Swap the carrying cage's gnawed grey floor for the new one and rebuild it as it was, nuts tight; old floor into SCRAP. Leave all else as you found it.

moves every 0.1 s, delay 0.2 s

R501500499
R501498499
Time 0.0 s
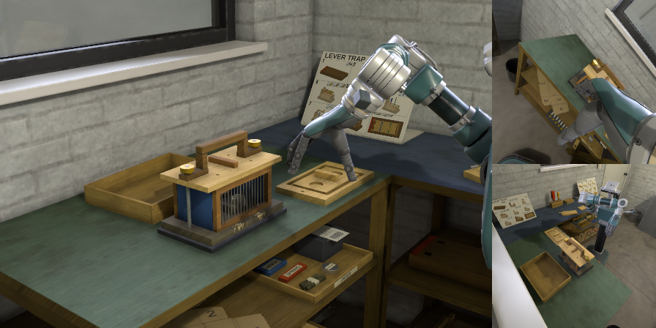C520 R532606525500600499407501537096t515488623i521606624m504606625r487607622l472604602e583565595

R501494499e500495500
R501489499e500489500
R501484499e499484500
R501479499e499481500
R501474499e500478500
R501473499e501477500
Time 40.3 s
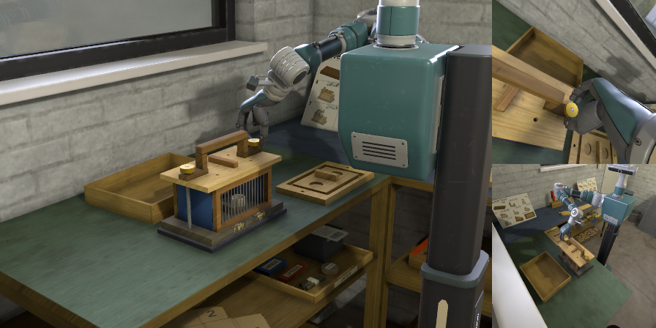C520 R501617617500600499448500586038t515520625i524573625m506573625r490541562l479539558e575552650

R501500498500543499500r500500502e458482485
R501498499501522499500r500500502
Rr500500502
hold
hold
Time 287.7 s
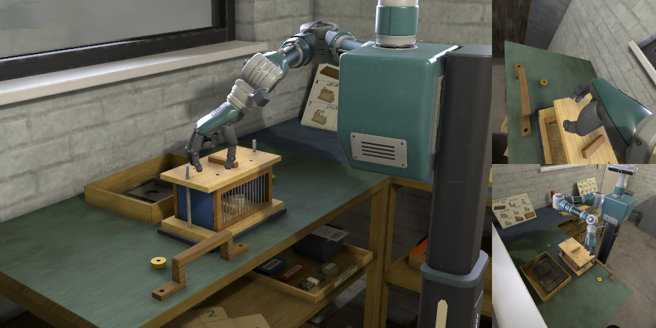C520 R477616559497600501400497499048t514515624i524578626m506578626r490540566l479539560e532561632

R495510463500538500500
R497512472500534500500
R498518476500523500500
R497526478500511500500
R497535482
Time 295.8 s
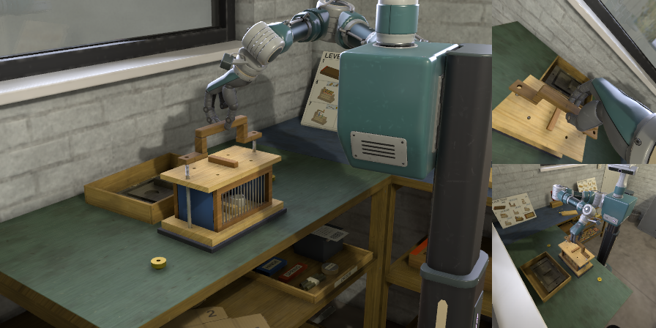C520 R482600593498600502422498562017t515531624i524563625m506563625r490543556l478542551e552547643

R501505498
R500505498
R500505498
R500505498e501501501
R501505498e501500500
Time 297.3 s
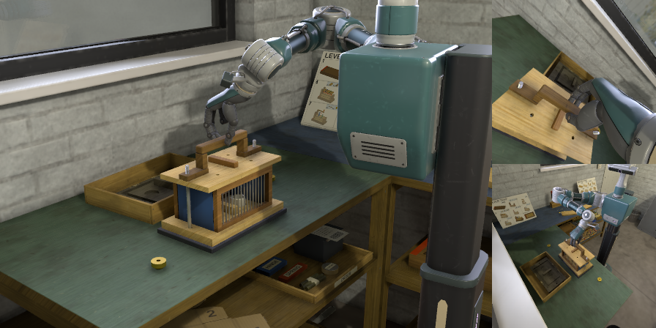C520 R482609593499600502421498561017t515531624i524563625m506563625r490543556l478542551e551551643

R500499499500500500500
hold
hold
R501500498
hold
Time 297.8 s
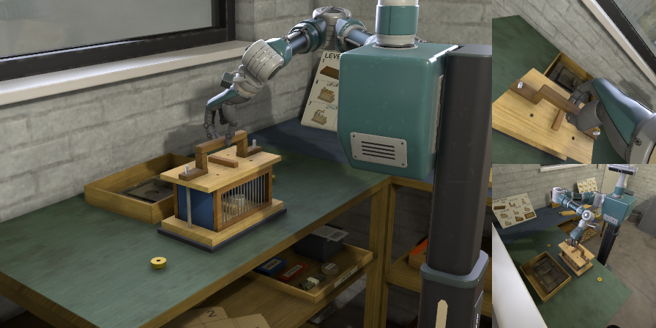C520 R482609593499600502421498561017t515531624i524563625m506563625r490543556l478542551e551551643

hold
Rt503523492i498489496m499489495
Rt501510497i499495498m500495498
R500499498t500499500i501500500m501500500
Rt500499500i500501500m500501500
Rt500499500i500502500m500502500
Rt500499500i500502500m500502500
Rt500497500i500504500m500504500
Rt500490500i500509500m500509500r500500503l500498504
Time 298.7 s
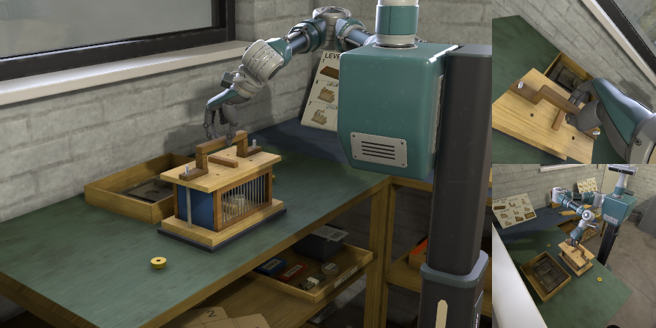C520 R482609593499600502421498561022t515528624i524566625m506566625r490543556l478542551e551551643

Rt500485500i500514500m500514500r500499504l500499503
Rt500485500i500514500m500514500r500498507l501498506
Ri500508500r500499504l501500503
Rr500500504l500500503
Rr500500502l500500502
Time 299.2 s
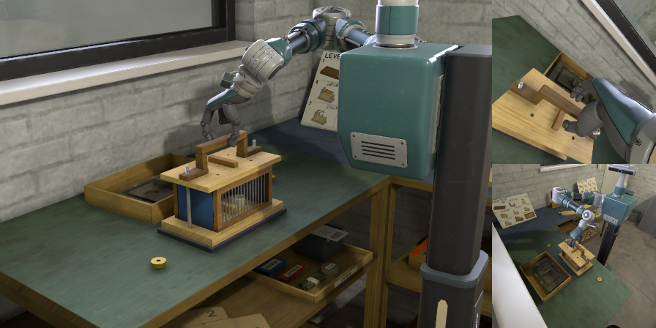C520 R482609593499600502421498561056t515512624i524582625m506582625r490541562l479540556e551551643

Rr500500502
Rr500500502
Rl501500501
R501498499r500499501
R501497499
R500496498
R500490498
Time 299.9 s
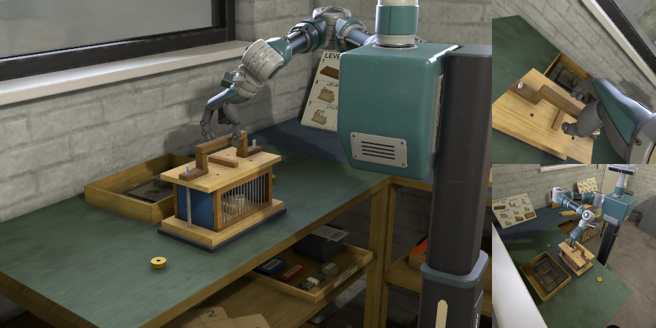C520 R482609593499600502421498561058t515510624i524583625m506583625r490540566l479540559e551551643

R500483498
R501480501
R503483504
R505489511500497500500
R508496518500493500500
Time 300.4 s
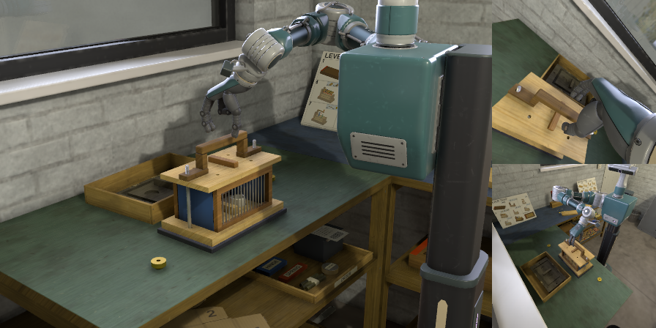C520 R482602594499600502421498561058t515510624i524583625m506583625r490540566l479540559e553548643

R514500529500490500500
R518501539500488499500e559511516
R521502547500486499500e569512513
R522502551500484500500e570514506
R523502551500484500500
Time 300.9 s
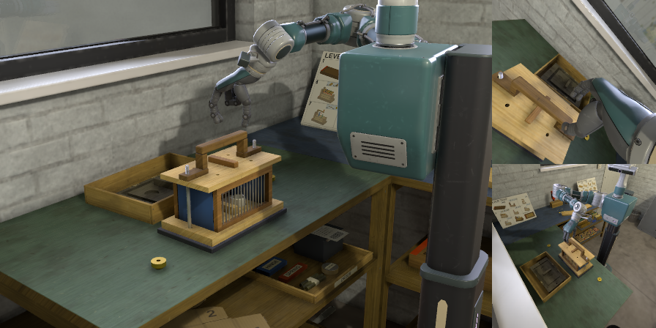C520 R489601610499600502411499546058t515510624i524583625m506583625r490540566l479540559e577552650

R523501552500484500500
R523502552500484499500
R523502552500483499500
R522502551500483499500
R522503552500483500500
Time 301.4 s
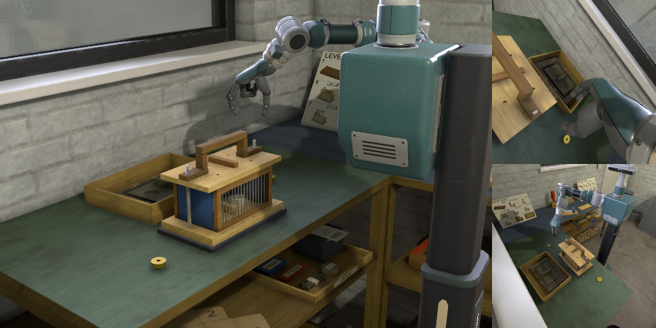C520 R501602637500600500402500519058t515510624i524583625m506583625r490540566l479540559e606559648

R521507548500483500500
R519513541500482499500
R515522531501487499500
R511530523
R508540514501498500500
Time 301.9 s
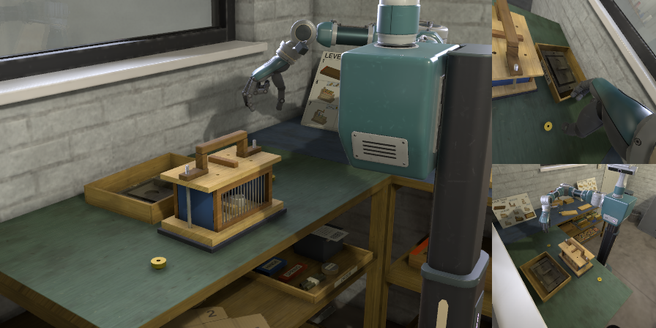C520 R511608661500600499400500491058t515510624i524583625m506583625r490540566l479540559e614562646

R504549507
R502555501e495505503
R501556498
R501553498
R501550498
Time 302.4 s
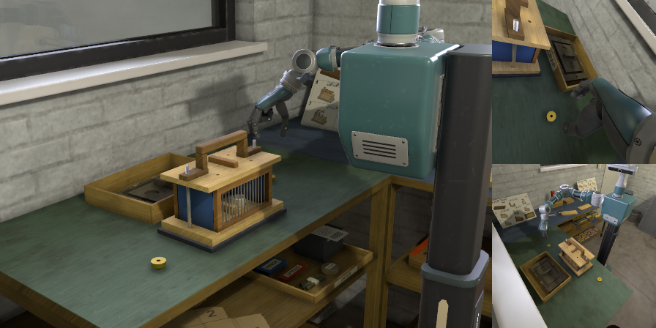C520 R513632665500600500401500490058t515510624i524583625m506583625r490540566l479540559e613565646

R500540498
R500530498
R500518498
hold
hold
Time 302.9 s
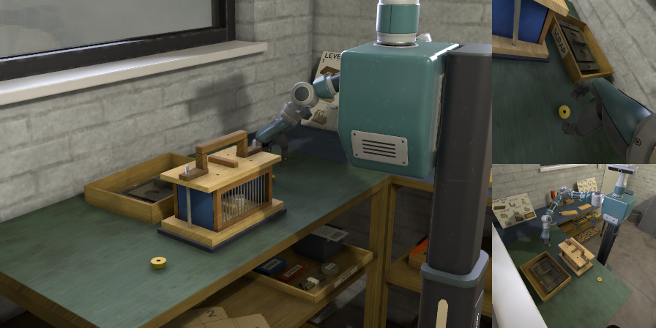C520 R513652665500600500401500490058t515510624i524583625m506583625r490540566l479540559e608570647

hold
hold
R501506498t500502500i500499500m500499500
R501513498t500506500i500495500m500495500
R501517498500500499500e492504502
R500514498t500505500i500495500m500495500e492503502
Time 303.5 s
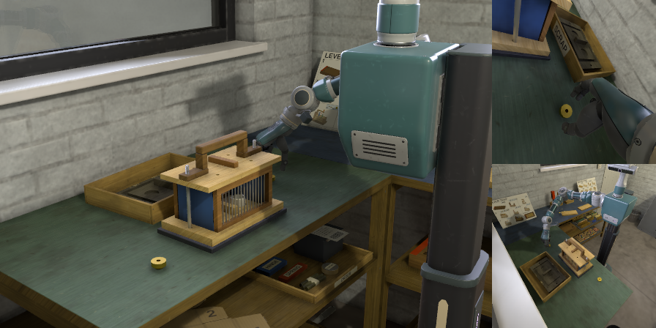C520 R513655665500600500401500490055t515512624i524581625m506582625r490540566l479540559e607571648

R500507498t500500501i500500501m500499500e496502501
R501502498t500507499i500497500m500497499r500500499e499502500
Rt500501500i500498500m500498500r500500501e500500500
Rt500506499i500496499m500497499r499500500
Rt501515498i499492499m500492499r500501498l500500498
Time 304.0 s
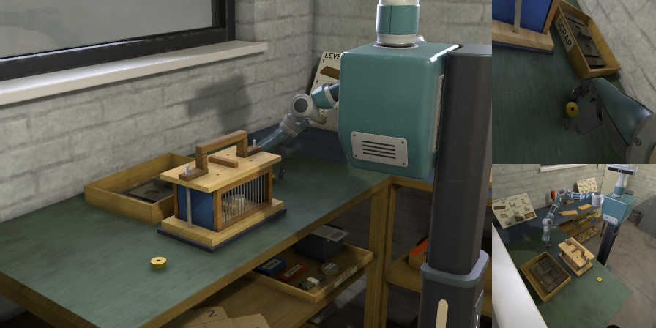C520 R513659665501600500401501490042t515519624i524576625m506576625r490540566l479540559e605571648

Rt500501500i500499500m500499500r500501500l500499500
R499499498t500498501i500500501m500501501r500500501l500499501
Ri500497501m500497501
Ri500491500m500490500
R500500498i500494500m500493500
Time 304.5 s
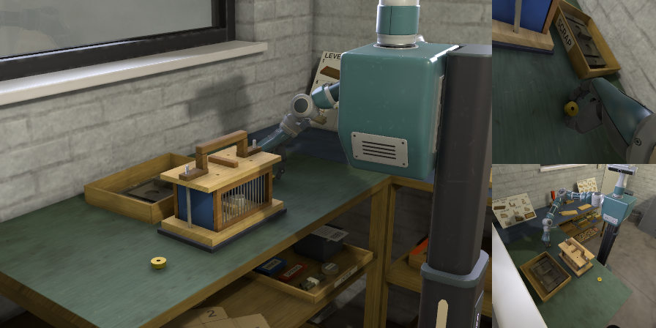C520 R513659665501600500401501490036t515522624i524572626m506573625r490540566l479539559e605571648

Ri500495500m500495500
Rt500506499i500498499m500499499
Rt501514497i499495498m500496498r500500497l500501498
Rt501520495i499493497m500493497l501500497
Ri499492498m500492497r500500497l501501497
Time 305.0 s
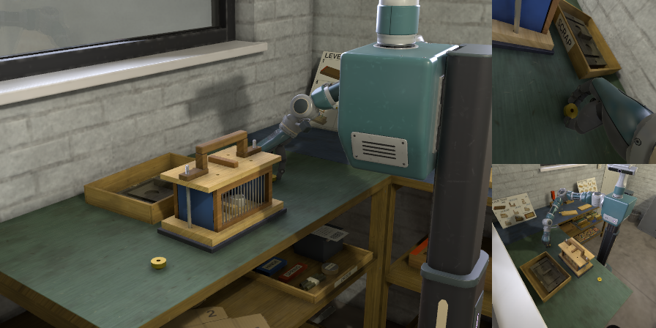C520 R513659665501600500401501490026t515524624i524564625m506566625r490540566l479539559e605572648

Ri499491498m499491497r500500497l501501497
R500497498r500500497
R500489499r500500497l500500498
R500478498i499493498r500500497l500500498
R500466496
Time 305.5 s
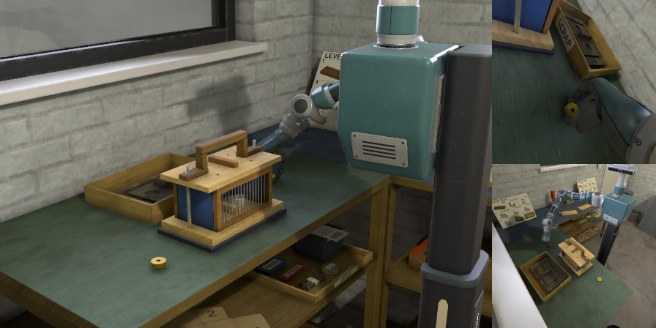C520 R513658665501600500401501490024t516525624i524563625m505565625r490540561l479540555e606571648

R499458491r500501497l500501498
R496452483
R494451474
R492455464r500501499l500501499
R490461457
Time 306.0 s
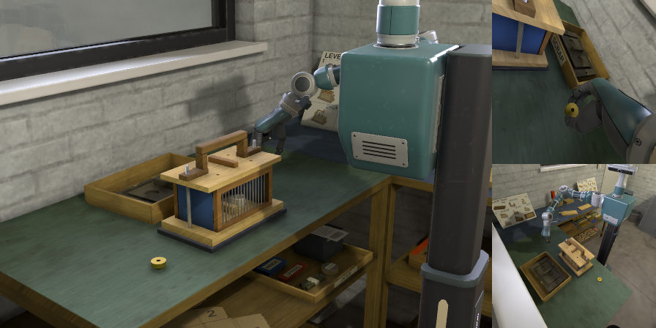C520 R512637659500600500401500490024t516525624i524563625m505565625r490541557l478541552e612567646

R488466453
R488469451499501500500r499501499
R488469450
R488470450e487489503
R488472454e482486504
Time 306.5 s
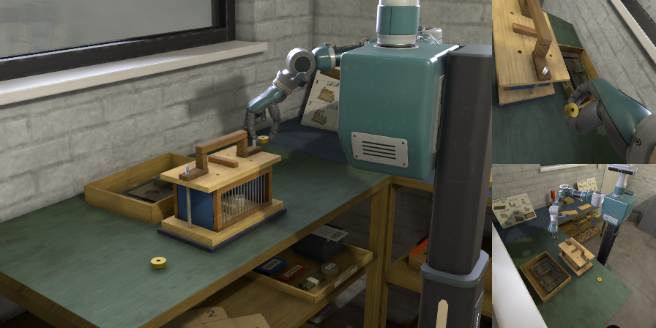C520 R506620636501600500400501491024t516525624i524563625m505565625r490542556l478542551e611564647

R490475458e482488504
R493480466e484494503
R495484475
R497492486
R499497494
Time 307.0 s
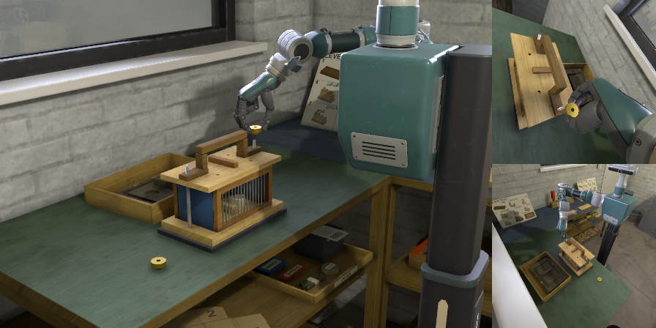C520 R502609618501600500400501491024t516525624i524563625m505565625r489542556l478542551e604559649

Rt499516496r500501500
hold
hold
R500500497
R501501496500500499500
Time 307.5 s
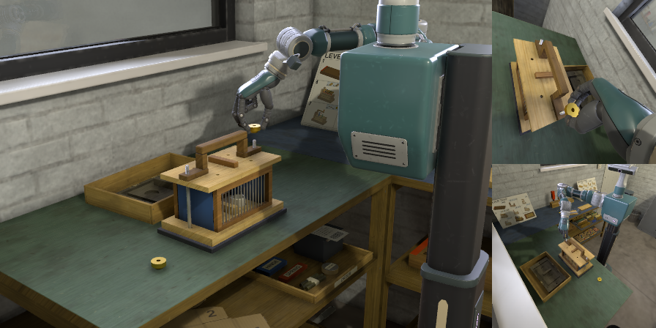C520 R501608617501600500400501491024t515525624i524563625m505565625r490543556l478542551e602559649

R501503496
R500504497
R500505498
R501506499
R501506499
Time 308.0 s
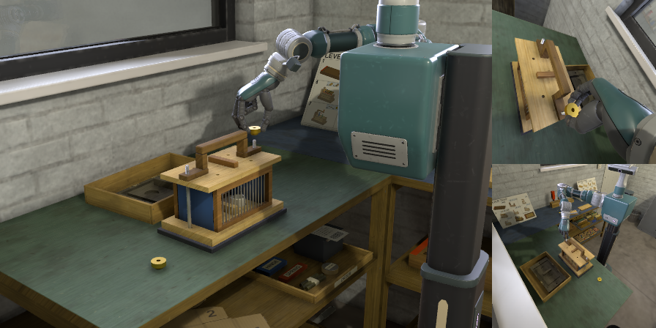C520 R501609616502600499400502491024t514525624i524563625m505565625r490543556l478542551e601559649

R500505499
R500505498
R500505498
R501505498
R500505499
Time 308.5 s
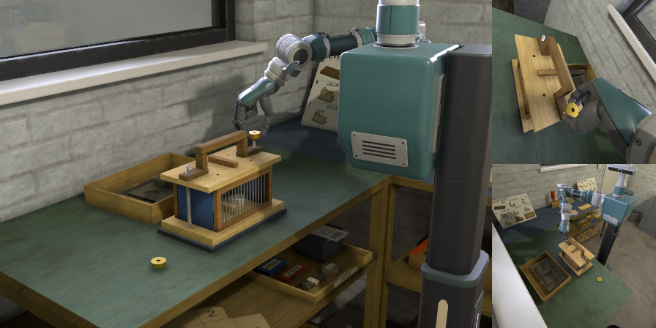C520 R501612616502600499400502491024t514525624i524563625m505565625r490543556l478542551e601560649

R501506498t501516496i498493498
R500506498
R500505498
R500505498
hold
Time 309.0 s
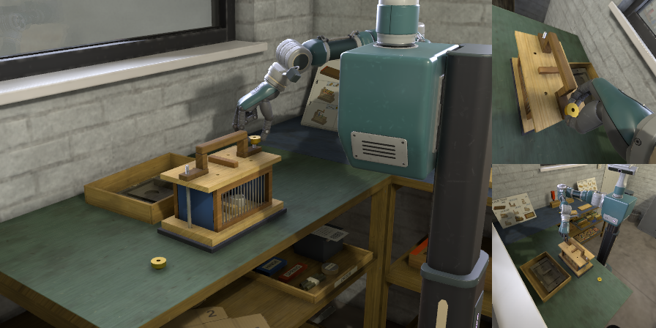C520 R501616616502600499400502491024t514525624i523563625m505565625r490543556l478542551e601561649

hold
hold
R501500498500508500500
R501501498500518500500
R500501499500531500500e491507502
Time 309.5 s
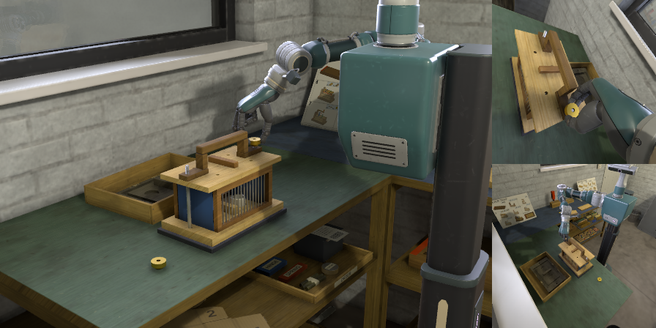C520 R501616616502600499400502491024t514525624i523563625m505565625r490543556l478542551e601561649

R500500499500542500500e479515504
R500501499500551500500
R501501499500556500500
R501500499501545500500e457509501
R501500498501524500500
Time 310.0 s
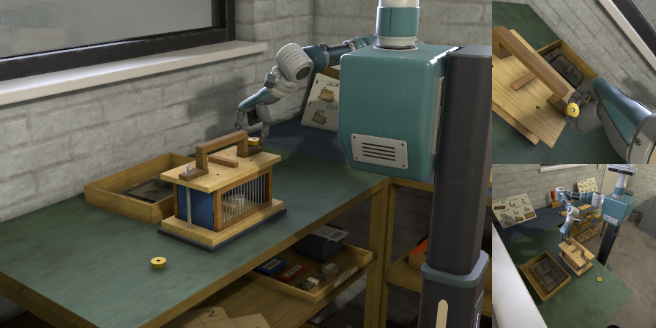C520 R501616616500600498416502555024t514526624i523563625m505566625r490543556l478542551e593565651

Rt503516496m501490496
hold
Rt503515496
R501499498t501507499i499496499m500495499
R502498497t499500500i499500500m499500500
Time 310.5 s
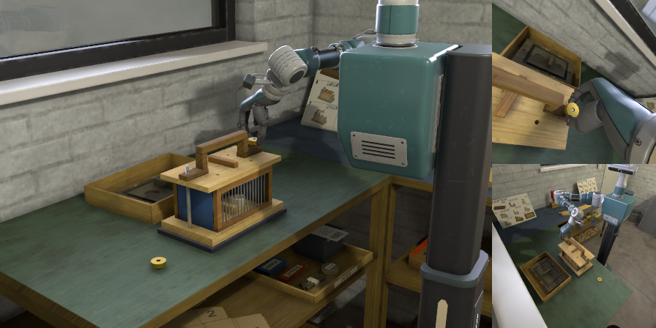C520 R501616617499600498437501578024t515526624i523563625m507566625r490543556l478542551e581567651

R502497497500499499500t499499500i500501500m499501500
R501498497t499498500i500501500m499501500
R495499498501497500500t500497500i500501500m500501500
R486499500502495500500t500496500i500502499m500502499
R482500503502495500500i500506500m500504500r500500503l500500502
R482500507t501499500r500498506l501498505
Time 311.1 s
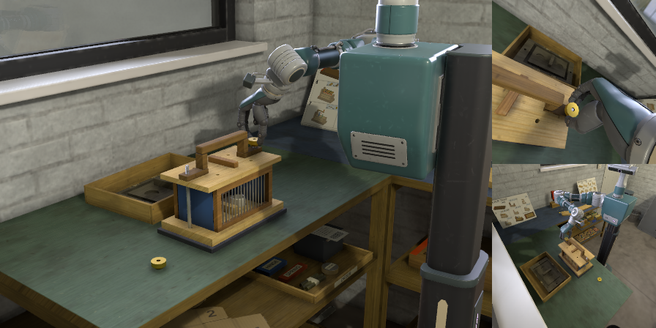C520 R500616616500600499435501576030t514523624i523566626m506569626r490543556l478542551e580567651

R486500511t502504500m501502500r500499504l500499503
R490500514r500497504l501498505
R497500516t498508500r500498504
R504500516t496508499
R510500513t493506499l500500502
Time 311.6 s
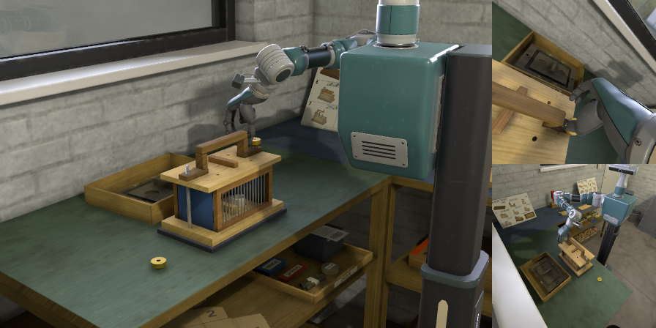C520 R492616621500600500432500573040t519518625i523572626m506573625r490540562l478540557e578568651

R515500509t492502499i501501500r500501502
R517500502t493498500
R516500495t495495501e516497501
R513500490t497492501
R509500485t499491501
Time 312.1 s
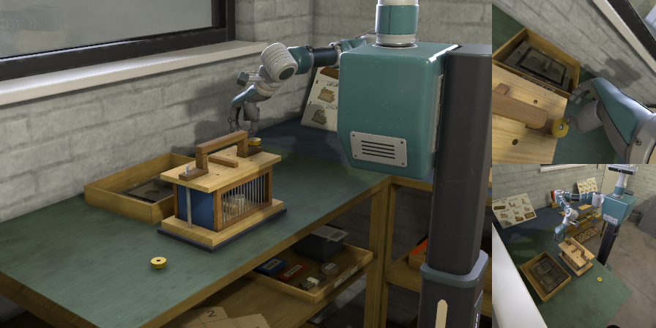C520 R497616626500600500432500574029t514529623i524573626m507573625r490540566l478539559e586567651

R504500483t501490501
R499500482t504490501
R492500484t507493501
R487500487t508497501
R484499494t508502501
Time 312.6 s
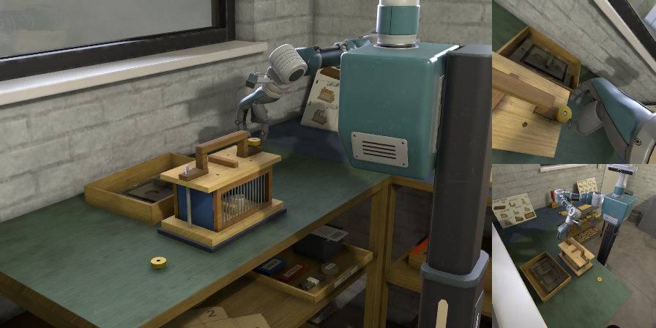C520 R500616620500600500432500573041t508517624i524573626m507573625r490540566l478539560e583567651

R484499501t507506501
R488500507t504507500
R493500511t501508500
R497500510t499506499
R499499505t496506499
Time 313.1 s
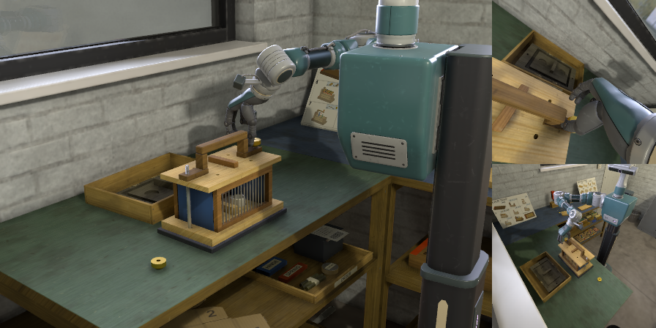C520 R493616620500600500432500573041t520517625i524573626m507573625r490540566l478539560e577568651

Rt494505499
Rt493503499
Rt493501500
Rt493499500
R503499502t493498500
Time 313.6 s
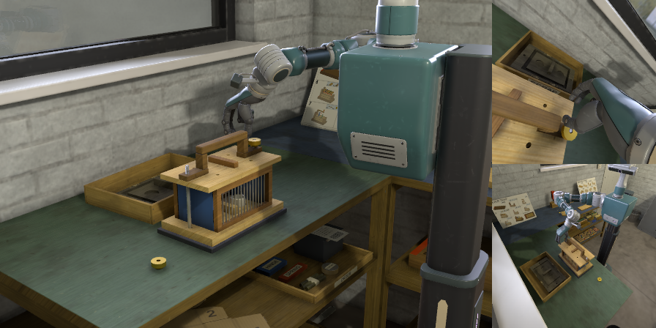C520 R492616622500600500432500574034t519524624i524573626m507573625r490540566l478539560e578568651

R506500508t493497500
R510500510t493496500
R515500508t494494500
R517500501t495493500e519495501
R516500495t497492501e514495500
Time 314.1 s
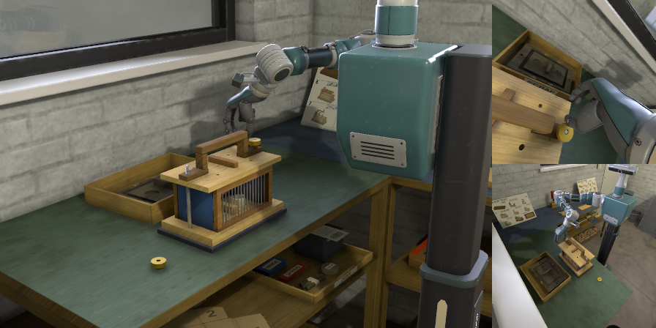C520 R494616625500600500432500574032t514526624i524573626m507573625r490540566l478539560e583568651

R513500489t499492501e509500500
R509500485t502492501e502501500
R503500483t504494501e495501500
R498500483t505497500
R492499485t506499500
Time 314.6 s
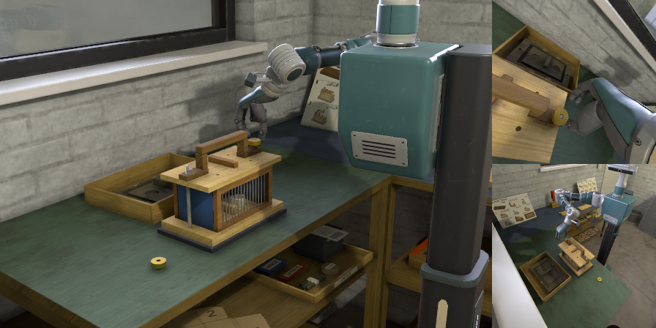C520 R501616623500600500432500573041t510517624i524573626m507573625r490540566l478539560e586567651

R487499488t507502500
R485499495t505505500
R485500502t504507500
R488500508t501508500
R492500511t499508500
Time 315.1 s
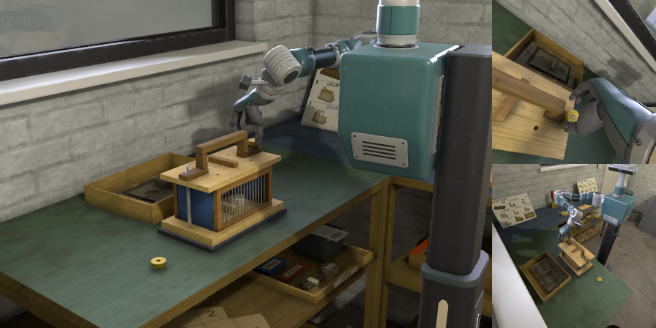C520 R495616618500600500432500573044t517514625i524573626m507573625r490540566l478539560e578567651

R498500514t497508500
R504500515t496507499
R510500512t494504499
R514500508t493501499
R516500502t493497500
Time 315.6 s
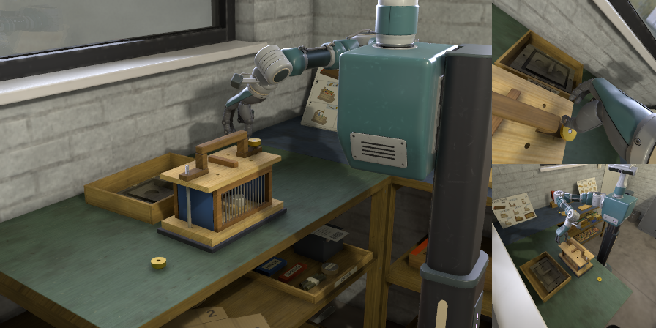C520 R493616624500600500432500574033t520525624i524573626m507573625r490540566l478539560e581567651

R517500496500499500500t494494501
R514501490t496492501
R510501485t498490501
R507500480t501490501
R505499475t503490501e489498499
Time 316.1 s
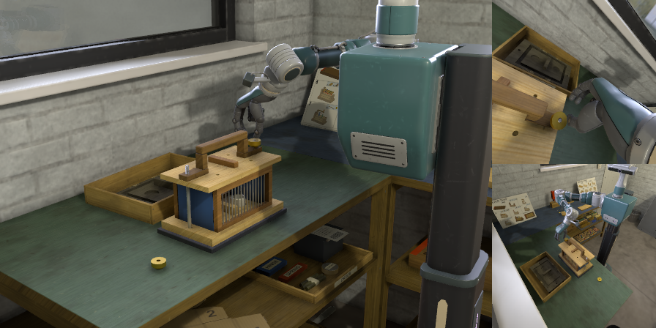C520 R500616625500600500432500573031t511527623i524573626m507573625r490540566l478539560e587568651

R502499478t506494501e490497500
R501499488t504499501
R501500496t502503500
Rt501504500
hold
